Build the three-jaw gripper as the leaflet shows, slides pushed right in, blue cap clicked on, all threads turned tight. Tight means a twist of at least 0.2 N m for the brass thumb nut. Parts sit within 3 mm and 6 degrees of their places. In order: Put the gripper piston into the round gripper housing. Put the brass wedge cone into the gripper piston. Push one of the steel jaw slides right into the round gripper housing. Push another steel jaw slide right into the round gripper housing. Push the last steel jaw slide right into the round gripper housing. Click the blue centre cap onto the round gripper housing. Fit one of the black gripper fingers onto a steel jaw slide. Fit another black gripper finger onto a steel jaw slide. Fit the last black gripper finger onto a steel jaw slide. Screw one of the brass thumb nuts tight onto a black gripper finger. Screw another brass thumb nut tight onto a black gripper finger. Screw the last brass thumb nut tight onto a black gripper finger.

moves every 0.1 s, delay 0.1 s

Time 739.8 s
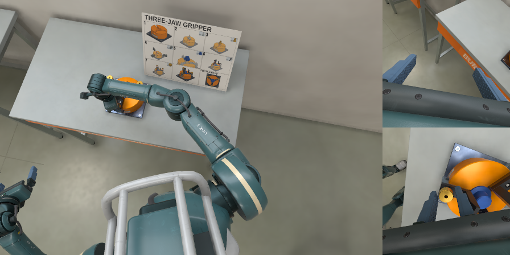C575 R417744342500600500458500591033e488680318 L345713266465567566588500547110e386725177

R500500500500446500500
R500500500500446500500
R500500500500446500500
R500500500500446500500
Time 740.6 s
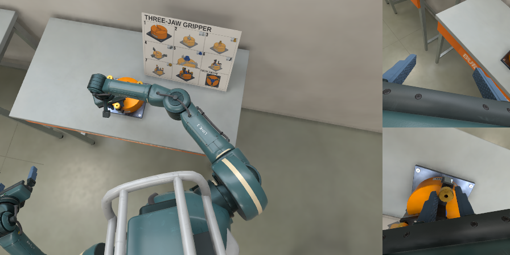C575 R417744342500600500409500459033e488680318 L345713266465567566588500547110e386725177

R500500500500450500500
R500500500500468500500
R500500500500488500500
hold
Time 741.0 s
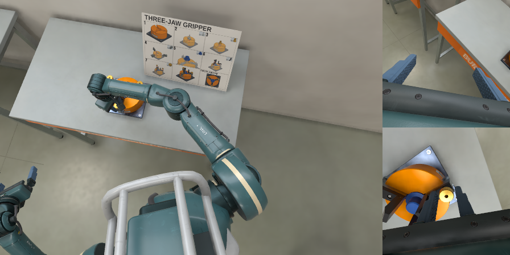C575 R417744342500600500454500411033e488680318 L345713266465567566588500547110e386725177

hold
R500500500500500500466
hold
hold
hold
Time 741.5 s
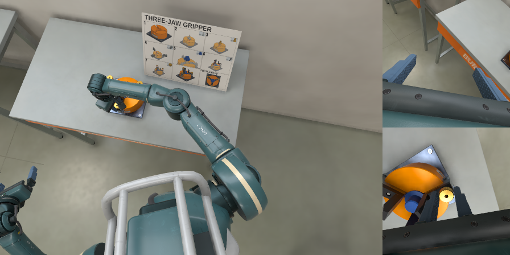C575 R417744342500600500456500410026e488680318 L345713266465567566588500547110e386725177

R500500500500504500500
R500500500500522500500
R500500500500542500500
R500500500500552500500
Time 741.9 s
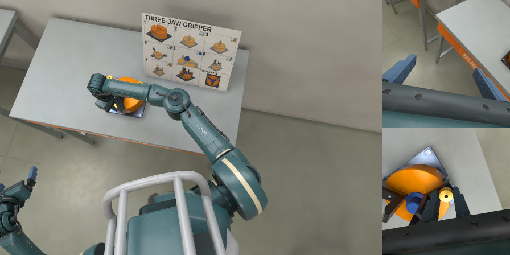C575 R417744342500600500445500417025e488680318 L345713266465567566588500547110e386725177

R500501500500554500500
R500501500500554500500
R500501500500554500500
R500501500500554500500
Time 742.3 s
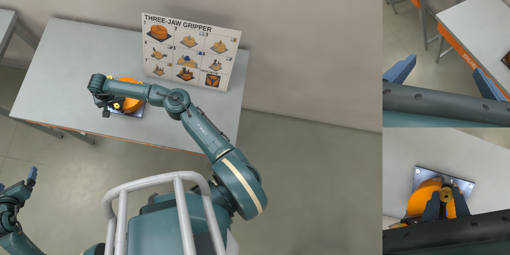C575 R417744342499600500402499478025e488680318 L345713266465567566588500547110e386725177

R500501500500554500500
R500501500500554500500
R500501500500554500500
R499501500500554500500
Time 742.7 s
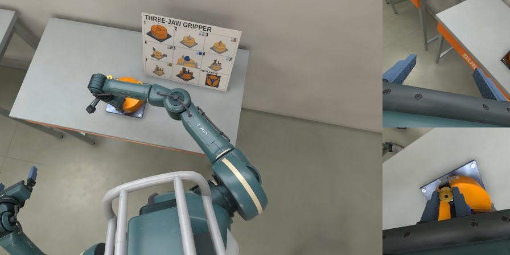C575 R417744342499600500415499553025e489680318 L345713266465567566588500547110e386725177

R499501500500554500500
R499501500500554500500
R499501500500553500500
R499501500500554500500
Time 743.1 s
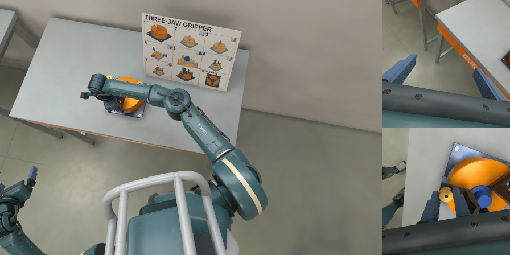C575 R417744342499600500478500598025e489680318 L345713266465567566588500547110e386725177

R499501500500554500500
R499501500500554500500
R499501501500554500500
R499501501500554500500
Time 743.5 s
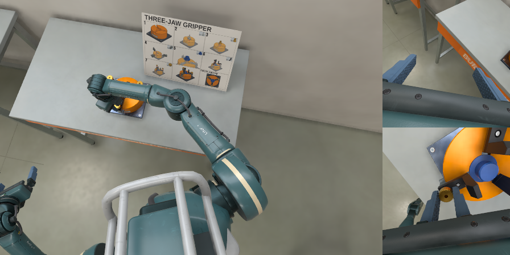C575 R417744342500600500553500585025e489680318 L345713266465567566588500547110e386725177

R499501501500554500500
R500501501500554500500
R500501501500554501500
R500501501500554501500
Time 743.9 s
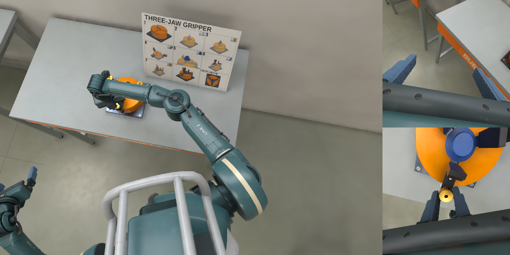C575 R417744342500600500597500523025e488681318 L345713266465567566588500547110e386725177

R500501501500554500500
R500501501500554500500
R500501501500554500500
R500501501500554500500
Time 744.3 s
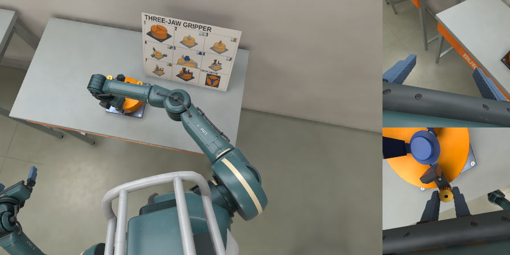C575 R417744342500600500585501448025e489681318 L345713266465567566588500547110e386725177

R500501501500554500500
R500501501500554500500
R500501501500550500500
R500501500500533500500
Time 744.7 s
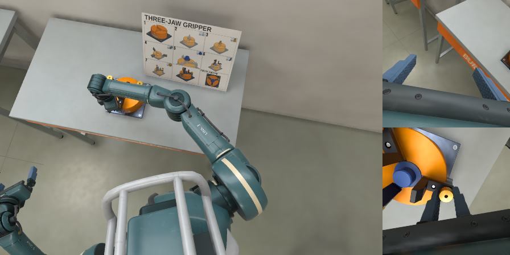C575 R417744342500600500524500403025e488681318 L345713266465567566588500547110e386725177

hold
hold
hold
R500501500500500500510
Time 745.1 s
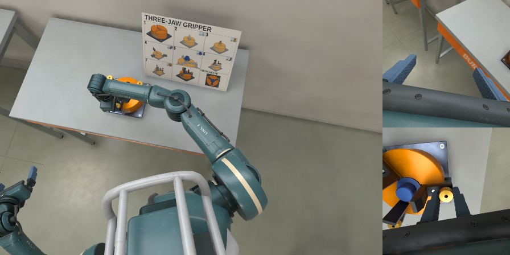C575 R417744342500600500495500400025e488682318 L345713266465567566588500547110e386725177

R500501500500500500508
hold
R500500500
R500500500500488500500
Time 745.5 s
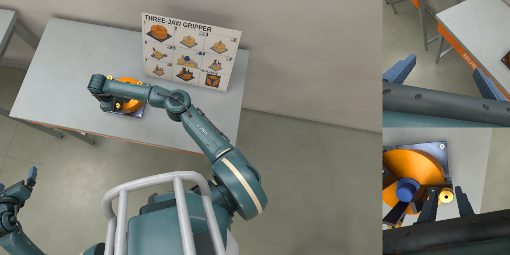C575 R417745342500600500495500400033e488682318 L345713266465567566588500547110e386725177

R500500500500467500500
R500499500500452500500
R500499500500447500500
R500499500500447500500
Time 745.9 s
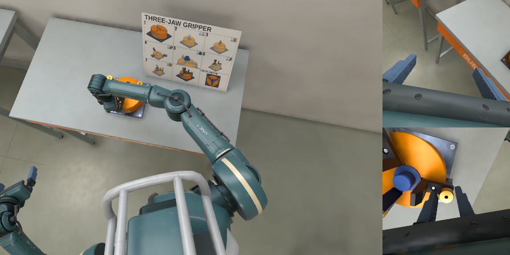C575 R417745342500600500534500406033e488681318 L345713266465567566588500547110e386725177

R500500500500447500500
R499500500500446500500
R500500500500446500500
R500499500500446500500
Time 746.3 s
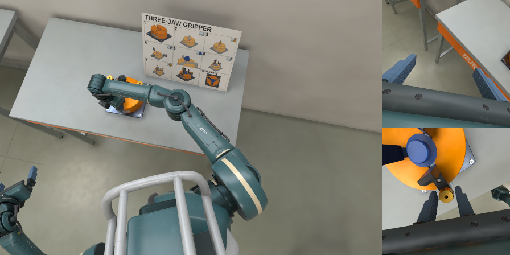C575 R417744342500600500590500457033e488681318 L345713266465567566588500547110e386725177

R500500500500446500500
R500500500500447500500
R500500500500446500500
R500500500499446500500
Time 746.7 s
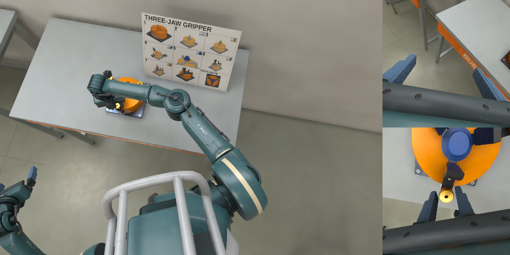C575 R417744342500600501594500533033e488680318 L345713266465567566588500547110e386725177

R500500500499446500500
R500500500500446500500
R500500500500446501500
R500500500500446500500
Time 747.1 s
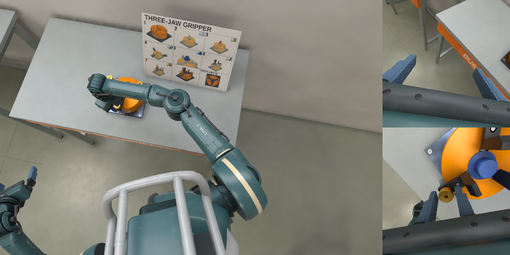C575 R417744342500600500543500590033e488680318 L345713266465567566588500547110e386725177

R500500501500446500500
R499500500500447500500
R500500500500447500500
R500500500500446500500
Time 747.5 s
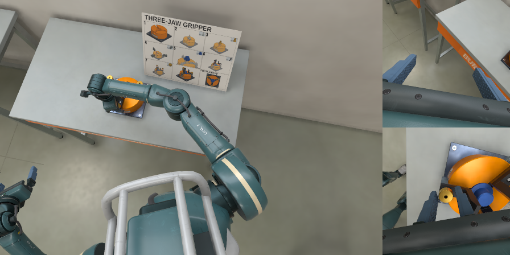C575 R417744342500600500467500595033e488680318 L345713266465567566588500547110e386725177

R500500500500446500500
R500500500500446500500
R500500500500447500500
R500500500499447500500
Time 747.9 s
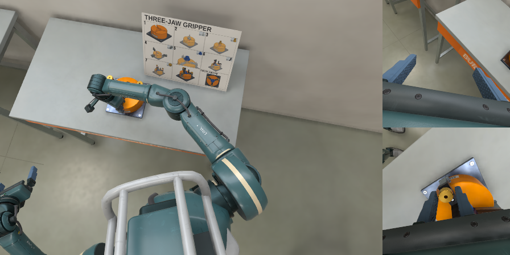C575 R417744342500600500410499544033e488680318 L345713266465567566588500547110e386725177

R500500500499446500500
R500500500500446500500
R500500500500446500500
R500499500500446500500
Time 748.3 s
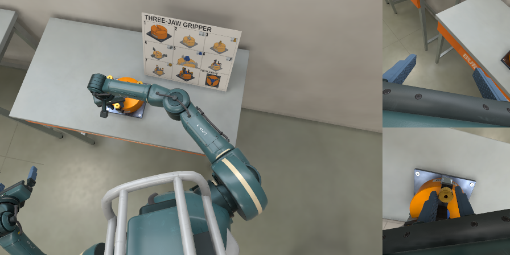C575 R417744342500600500405500468033e488680318 L345713266465567566588500547110e386725177

R500500500500446500500
R500500500500458500500
R500500500500479500500
R500500500
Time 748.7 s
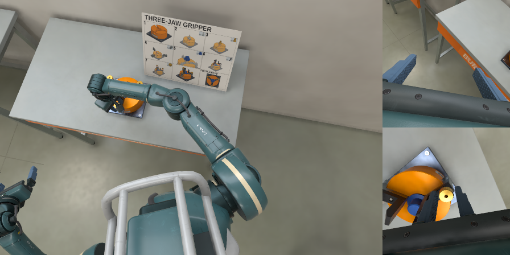C575 R417744342500600500450500413033e488679318 L345713266465567566588500547110e386725177

hold
hold
R500500500500500500466
hold
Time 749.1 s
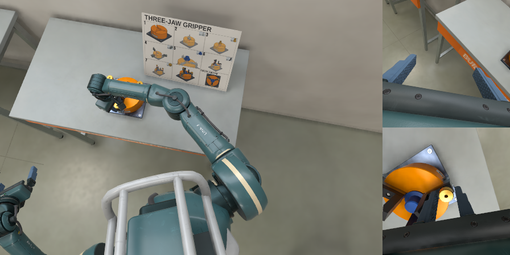C575 R417744342500600500455500411033e488679318 L345713266465567566588500547110e386725177

hold
hold
hold
hold
R500500500500512500500
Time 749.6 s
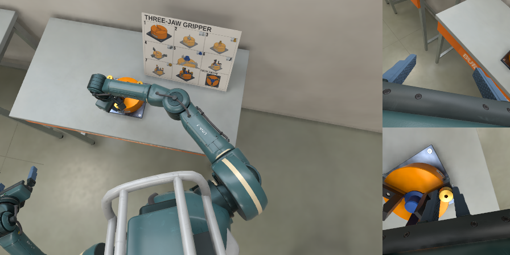C575 R417744342500600500455500411025e488679318 L345713266465567566588500547110e386725177

R500500500500533500500
R500500500500548500500
R500500500500552500500
R500500500500553500500
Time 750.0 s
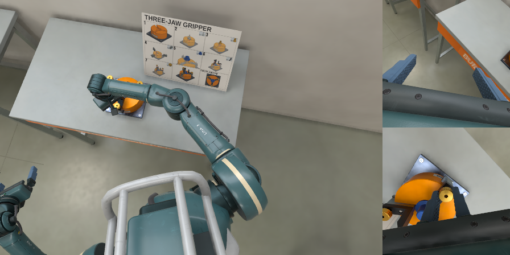C575 R417744342500600500418500443025e488679318 L345713266465567566588500547110e386725177

R500500500500554500500
R500500500500554500500
R500500500500554500500
R500500500500554500500
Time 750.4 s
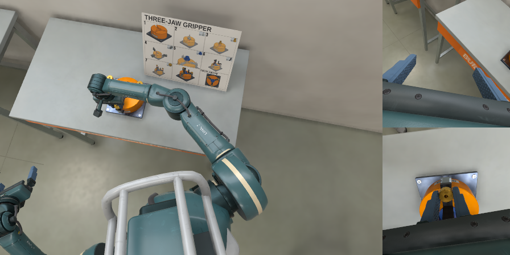C575 R417744342500600500402500517025e488680318 L345713266465567566588500547110e386725177

R500500500500553500500
R499500500500553500500
R499500500500554500500
R499501500500554500500
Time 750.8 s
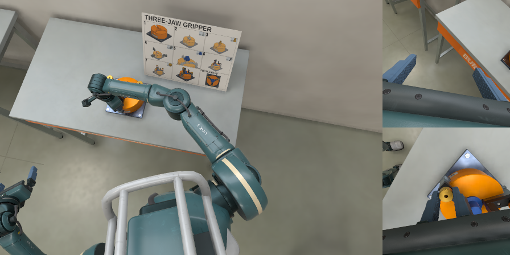C575 R417744342500600500442500581025e488680318 L345713266465567566588500547110e386725177

R499501500500554500500
R499501500500554500500
R499501500500554500500
R499501500500554500500
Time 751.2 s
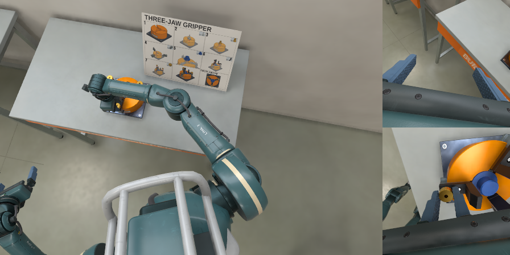C575 R417744342500600500517500599025e488680318 L345713266465567566588500547110e386725177

R499501500500553500500
R499501500500553500500
R499501501500554500500
R499501501500554500500
